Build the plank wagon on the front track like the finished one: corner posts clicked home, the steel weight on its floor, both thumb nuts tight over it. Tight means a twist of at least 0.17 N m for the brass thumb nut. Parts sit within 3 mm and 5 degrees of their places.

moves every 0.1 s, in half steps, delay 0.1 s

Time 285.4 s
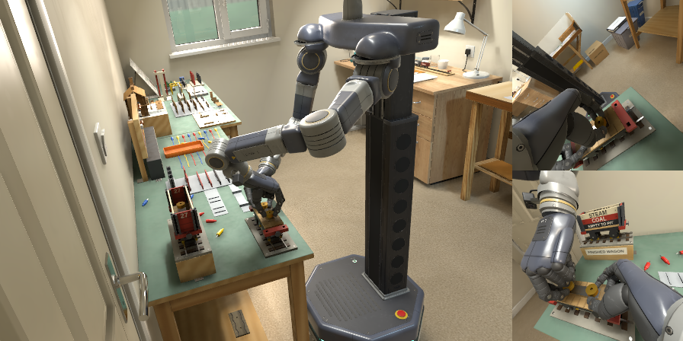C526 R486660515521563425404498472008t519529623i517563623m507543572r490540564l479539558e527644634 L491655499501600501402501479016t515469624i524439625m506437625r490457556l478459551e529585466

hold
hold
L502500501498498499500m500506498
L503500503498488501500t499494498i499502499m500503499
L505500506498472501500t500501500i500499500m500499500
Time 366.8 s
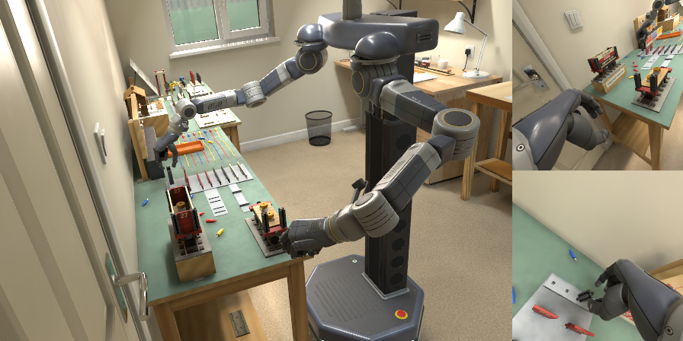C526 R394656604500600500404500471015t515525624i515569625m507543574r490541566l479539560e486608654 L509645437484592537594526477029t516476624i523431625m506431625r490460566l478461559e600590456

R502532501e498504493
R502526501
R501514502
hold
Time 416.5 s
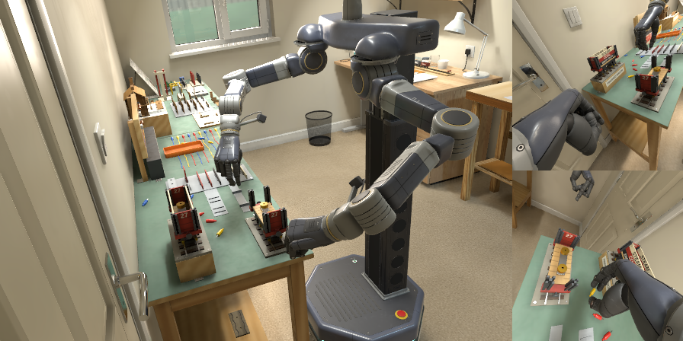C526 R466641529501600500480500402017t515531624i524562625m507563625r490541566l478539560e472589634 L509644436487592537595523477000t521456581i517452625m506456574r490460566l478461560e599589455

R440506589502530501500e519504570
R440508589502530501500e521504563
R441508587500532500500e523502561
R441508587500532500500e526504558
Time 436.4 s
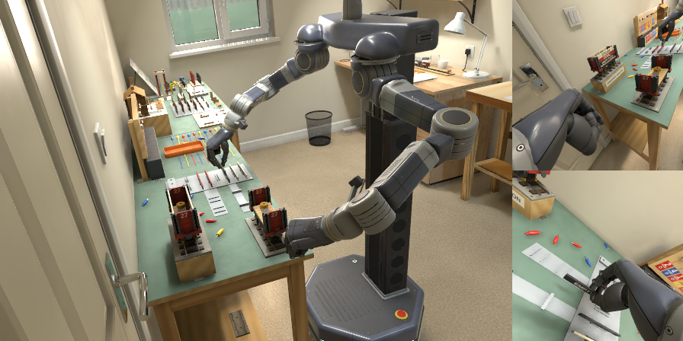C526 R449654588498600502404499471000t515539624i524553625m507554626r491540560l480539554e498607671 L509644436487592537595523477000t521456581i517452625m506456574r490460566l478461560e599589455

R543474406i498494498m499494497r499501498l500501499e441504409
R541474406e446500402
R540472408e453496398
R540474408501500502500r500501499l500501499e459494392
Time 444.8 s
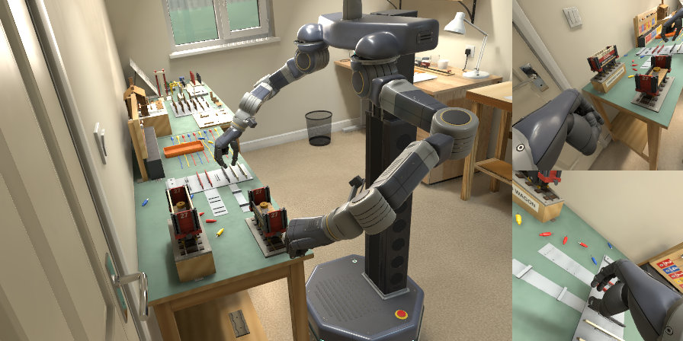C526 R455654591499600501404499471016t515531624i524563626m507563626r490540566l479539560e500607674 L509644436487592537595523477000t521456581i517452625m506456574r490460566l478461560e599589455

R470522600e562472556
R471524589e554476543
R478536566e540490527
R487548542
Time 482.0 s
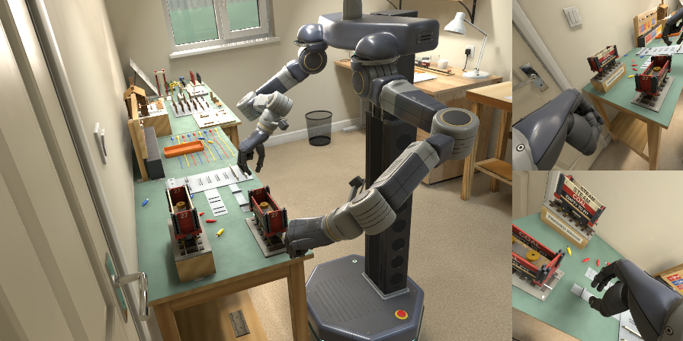C526 R479646554497600498405497470015t514532624i523562625m506562625r490540566l479539560e482614633 L509644436487592537595523477000t521456581i517452625m506456574r490460566l478461560e599589455

R464518598e538492616
R464518598501500498500e547484614
R464520598501500498500e556478613
R466520598e563472604
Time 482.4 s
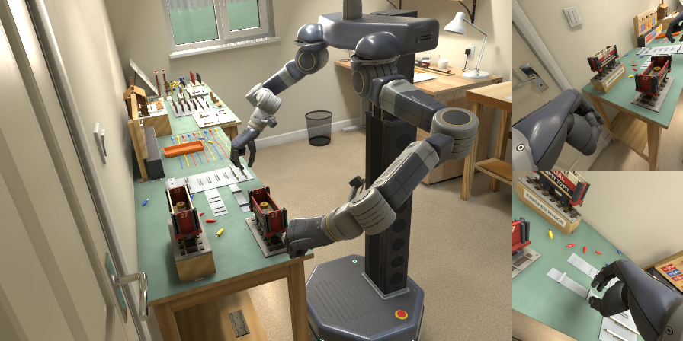C526 R472650575498600499404498470015t514532624i523562625m506562625r490540566l479539560e491612659 L509644436487592537595523477000t521456581i517452625m506456574r490460566l478461560e599589455

R466518600e569464596
R466518600501502498500
R464518598
R465520596501500498500
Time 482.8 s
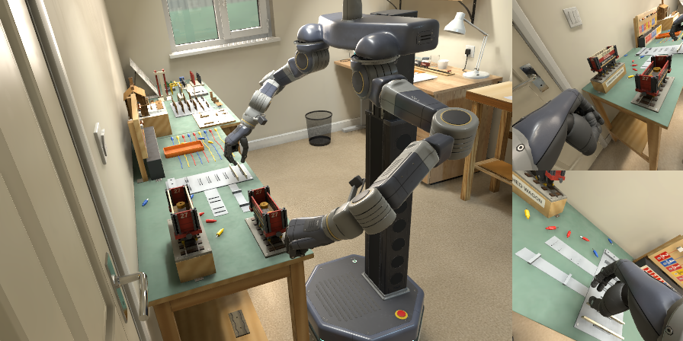C526 R464654597499600499404499471015t514532624i523562625m506562625r490540566l479539560e506605680 L509644437487592537595523477000t521456581i517452625m506456574r490460566l478461560e599589455

R469522591e557454548
R472524581
R478536558
R489548536
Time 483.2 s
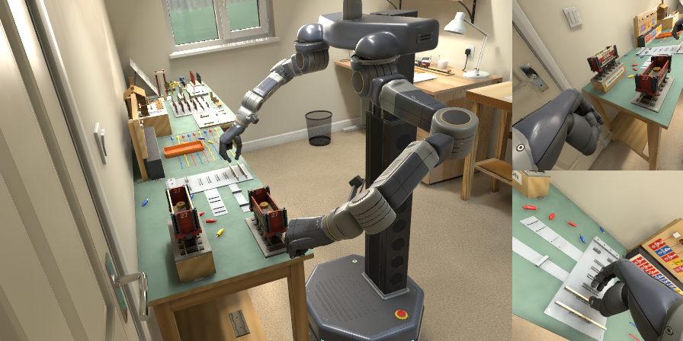C526 R457660615500600500404500471015t514532624i523562625m506562625r490540566l479539560e520596691 L509644437487592537595523477000t521456581i517452625m506456574r490460566l478461560e599589455

R495546517
R498534506
R501518502
hold
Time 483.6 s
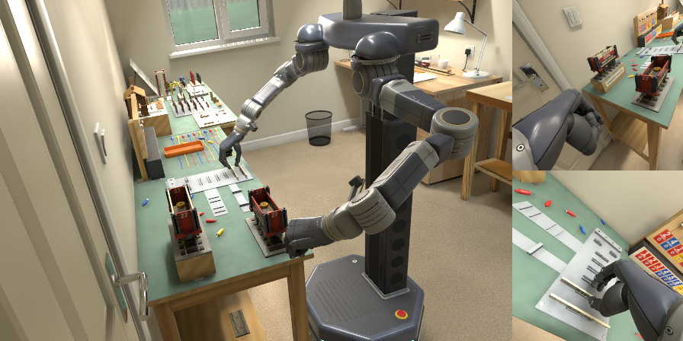C526 R456669618500600500404500471015t514532624i523562625m506562625r490540566l479539560e523599691 L509644437487592537595523477000t521456581i517452625m506456574r490460566l478461560e598589455

hold
hold
R502510499
R502522499502500499500
R502526499
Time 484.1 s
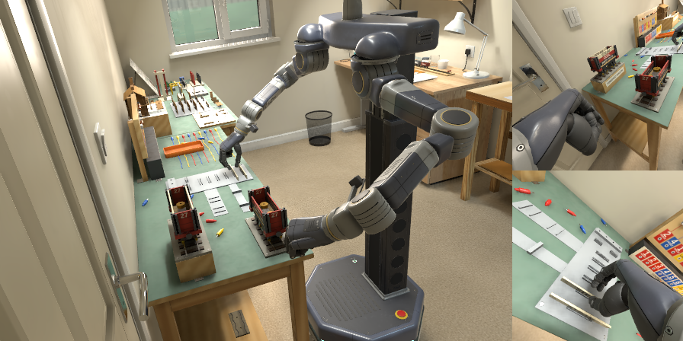C526 R456670618500600500404500471015t514532624i523562625m506562625r490540566l479539560e524601691 L509644437487592537595523477000t521456581i517452625m506456574r490460566l478461560e599589455

R502520501
R501510502
hold
R502500501
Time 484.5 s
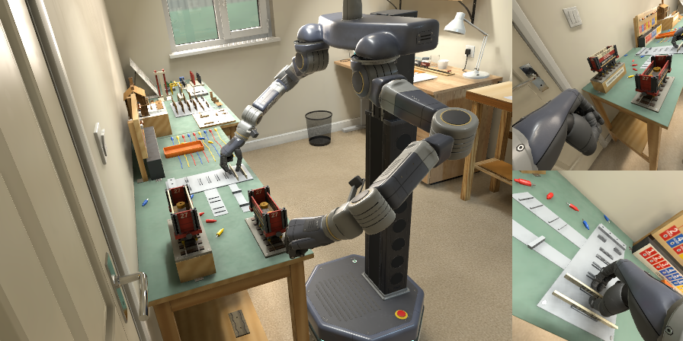C526 R456674618501600501404501471015t514532624i523562625m506562625r490540566l479539560e524603689 L509644437487592537595523477000t521456581i517452625m506456574r490460566l478461560e599589455

hold
Rt501504500i500496500m500496500
Rt501505500i500495500m500495500
Ri500495500m500495500
Rt500504500i500495500m500495500
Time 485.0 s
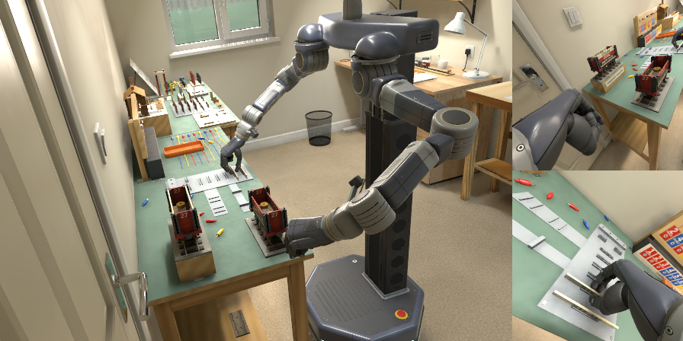C526 R456674618500600501404501471008t515535624i523559626m506558625r490540566l479539560e524603689 L509644437487592537595523477000t521456581i517452625m506456574r490460566l478461560e599589455

Rt500504500i500495500m500495500
Rt500504500i500494500m500495500
R502496501t500501500m500499500
R502482501t500504498i499498498m500497498l500500499
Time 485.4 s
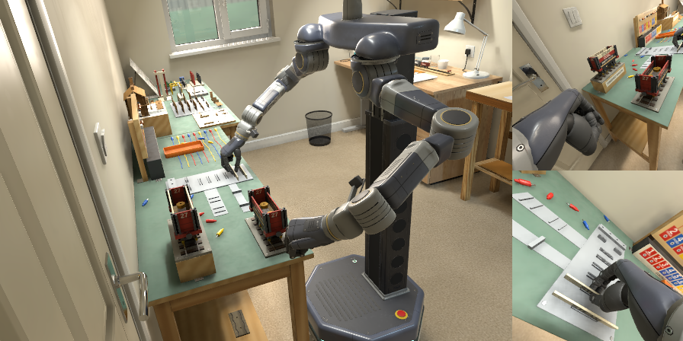C526 R456674618500600501404501471002t515538625i524554626m507555626r490540566l479539560e524603689 L509644437487592537595523477000t521456581i517452625m506456574r490460566l478461560e599589455

R502462499t501509497i499497498m499495497r500500498l500500497e489478507
R507448485t501512495i499496497r500500497e484478506
R511444464t501511496e471490493
R515450436i499494498m500495498r500500497l501501498e453512476
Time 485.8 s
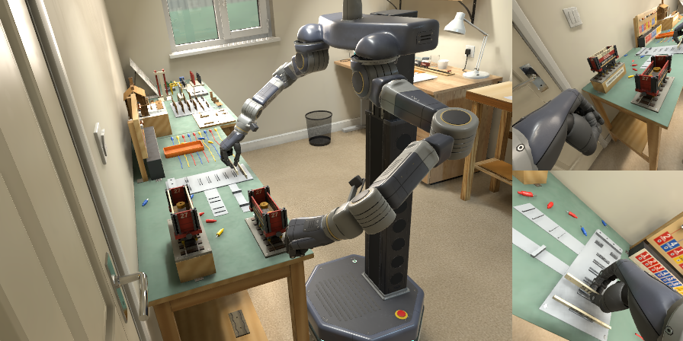C526 R457666615500600501404501471000t515539624i524554625m506554625r491540563l479539557e522600690 L509644437487592537595523477000t521456581i517452625m506456574r490460566l478461560e599589455

R521462415501500502500r500500497l501501498e437530458
R524466405l501501498e429538443
R525466403r500500497l500500498e423536429
R525468401501500502500e419532415
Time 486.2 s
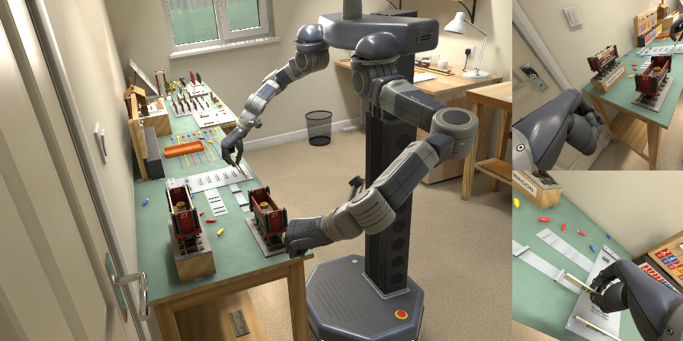C526 R461657596499600502404500471000t515539624i524554625m506554625r491540561l479541555e510605682 L509644437487592537595523477000t521456581i517452625m506456574r490460566l478461560e599589455

R525468401r499501497l500500498e420526405
R525468403e427520395
R527468404502500501500e431512388
R527468404501500502500r500501499l500501498e439504382
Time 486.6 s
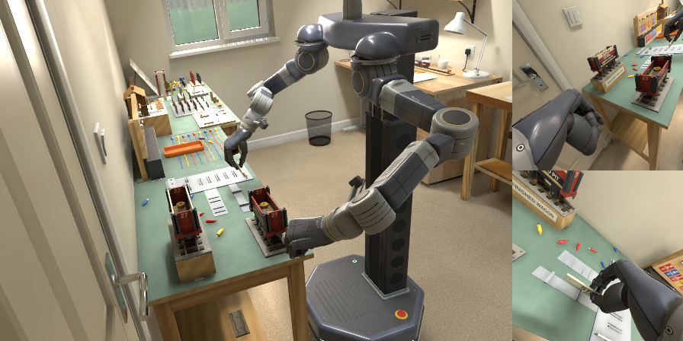C526 R466650574498600503404499471000t515539624i524554625m506554625r490540558l479541553e492611662 L509644436487592537595523477000t521456581i517452625m506456574r490460566l478461560e599589455

R525466401501500502500e448496380
R525466401e459488377
R527468402501500502500r500501499e469482380
R527468404e479478383
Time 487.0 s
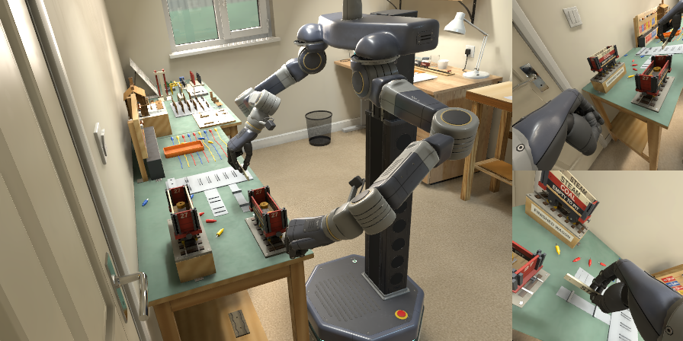C526 R471643552497600504404499472000t515539624i524554625m506554625r490541557l478542551e481610636 L509644436487592537595523477000t521456581i517452625m506456574r490460566l478461560e599589455

R527466404e490474386
R525466403499498502500e500468389
R525466403501498502500e507464392
R527466404501500502500e517466394
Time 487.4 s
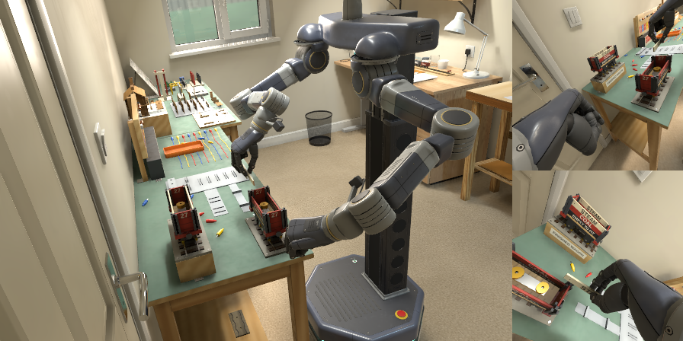C526 R477636530496600505404498471000t515539624i524554625m506554625r490542556l478542551e478604610 L509644436487592537595523477000t521456581i517452625m506456574r490460566l478461560e599589455

R526468406e523464402
R523480415499500502500e527468418
R519496430
R514522452
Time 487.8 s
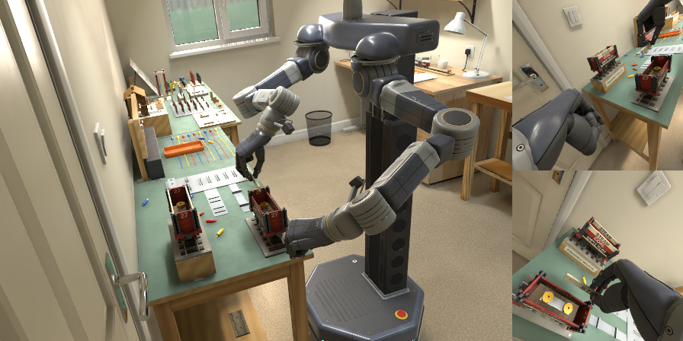C526 R482631510495600507404497472000t515539624i524554625m506554625r490542556l478542551e483597589 L509644436487592537595523477000t521456581i517452625m506456574r490460566l478461560e599589455

R509542471
R503544489
R502534499
R501518502
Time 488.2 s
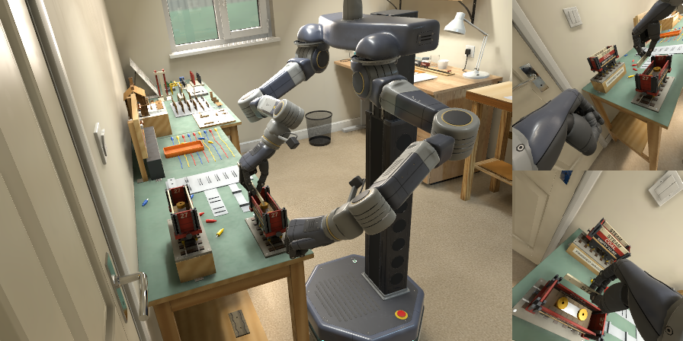C526 R483639504495600507404497472000t515539624i524554625m506554625r490542556l478542551e487598583 L509644436487592537595523477000t521456581i517452625m506456574r490460566l478461560e599589455

R501504504499500502500
hold
hold
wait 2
R504506501501500504500
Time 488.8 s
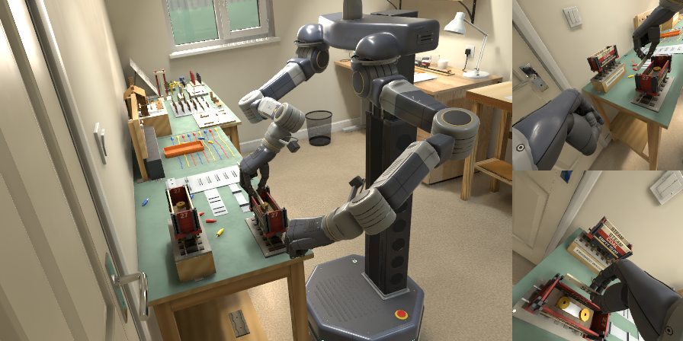C526 R483640504494600506404496472000t515539624i524554625m506554625r490542556l478542551e488600584 L509644436487592537595523477000t521456581i517452625m506456574r490460566l478461560e599589455

R504514501502500507500
R504516501
R501512502
R502508501
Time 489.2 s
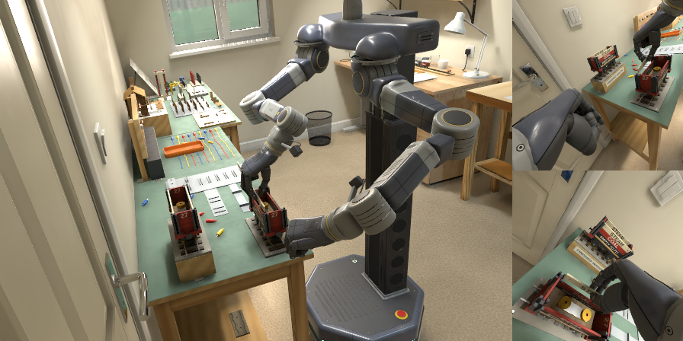C526 R483643504491599507404494472000t515539624i524554625m506554625r490542556l478542551e489601583 L509644436487592537595523477000t521456581i517452625m506456574r490460566l478461560e599589455

R502506499498500501500
R502504499496500501500
R501504502492500498500e496502507
R501504504490500497500e492502512
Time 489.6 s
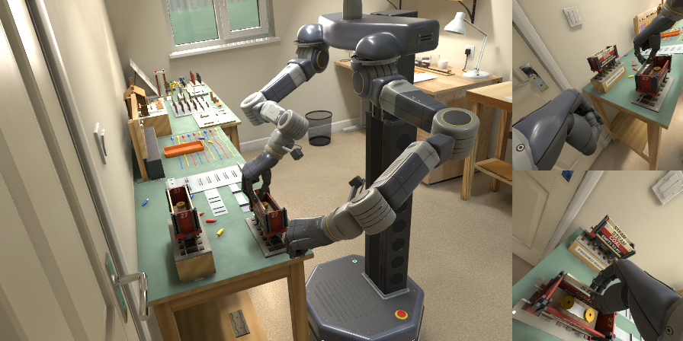C526 R483645504491599506404493472000t515539624i524554625m506554625r490542556l478542551e489602583 L509644436487592537595523477000t521456581i517452625m506456574r490460566l478461560e599589455

R501506504492500498500
R503504505
R501504504
hold
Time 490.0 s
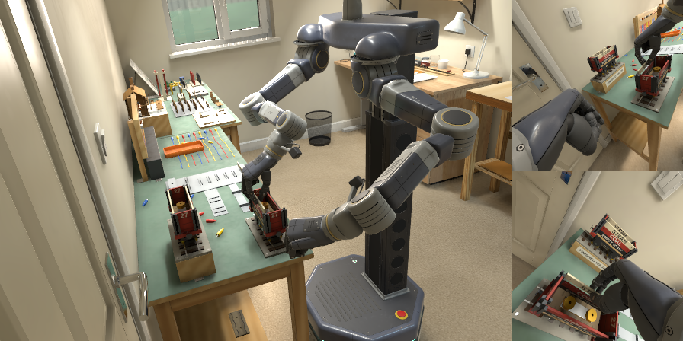C526 R483646504493600501404493472000t515539624i524554625m506554625r490542556l478542551e488602586 L509644437487592537595523477000t521456581i517452625m506456574r490460566l478461560e599589455

hold
hold
R501508504
R501516504
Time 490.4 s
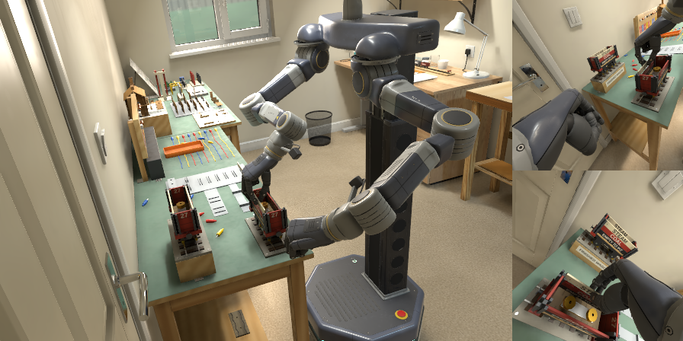C526 R483646504493600501404493472000t515539624i524554625m506554625r490542556l478542551e488603586 L509644436487592537595523477000t521456581i517452625m506456574r490460566l478461560e599589455

R501512504
hold
hold
Rt502510497i498494498r499501499
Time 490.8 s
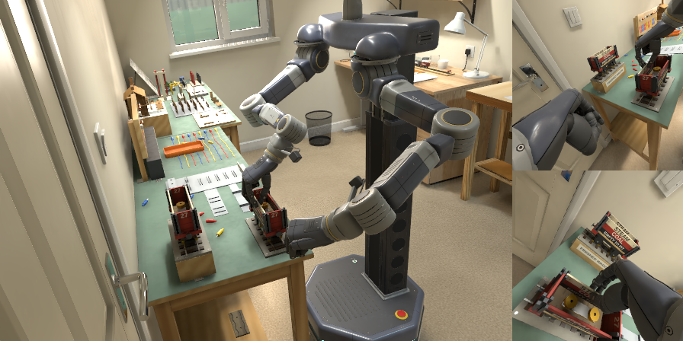C526 R483649504492600501404493472000t515539624i524554625m506554625r490542556l478542551e488604586 L509644436487592537595523477000t521456581i517452625m506456574r490460566l478461560e599589455

hold
hold
hold
Rt501505499i499497499m500498499
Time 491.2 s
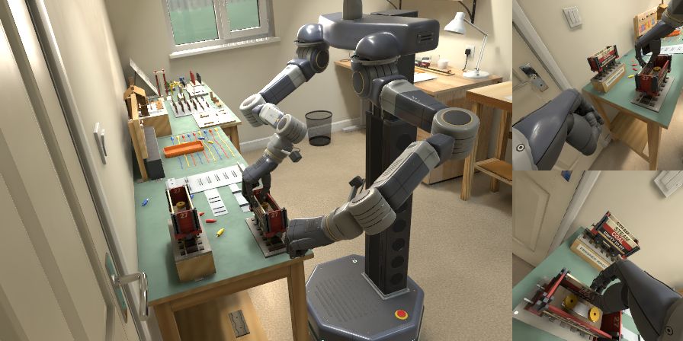C526 R483649504493600501404493472000t515539624i523553625m506554625r489543556l478542551e488604586 L509644436487592537595523477000t521456581i517452625m506456574r490460566l478461560e599589455

Rt500500499i501500500m500499500
Rt500499500i500502500m500502500
Rt500497500i500503500m500503500
Rt500496500i500504500m500504500
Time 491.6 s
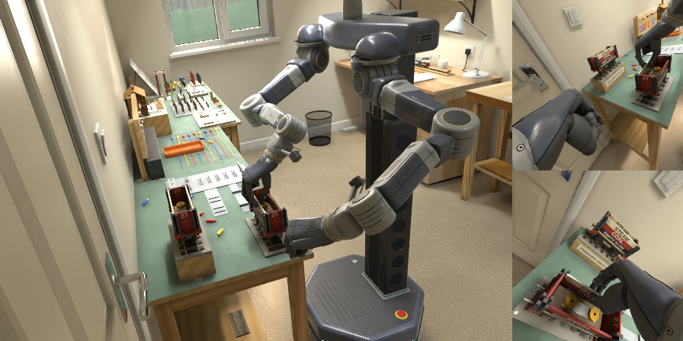C526 R483649504493600501404493472002t515537624i524555626m507555626r489543556l478542551e488604586 L509644436487592537595523477000t521456581i517452625m506456574r490460566l478461560e599589455

Rt500494500i500507500m500507500r500499502l500499501
Rt500496500r500498506l500498505
Rr500499504l500499504
Rt500499500r500499503l501498504
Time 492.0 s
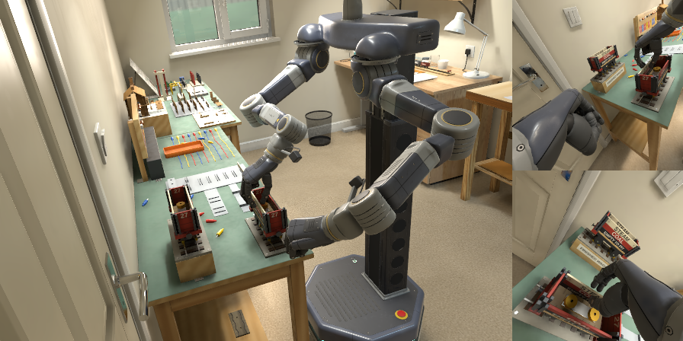C526 R483649504493600501404493472014t515532624i523562625m507562626r490541559l478540553e488604586 L509644436487592537595523477000t521456581i517452625m506456574r490460566l478461560e599589455

Rr500499505l501499504
Rl501499504
R501496502r500500504l500501503
R501486502l500500502
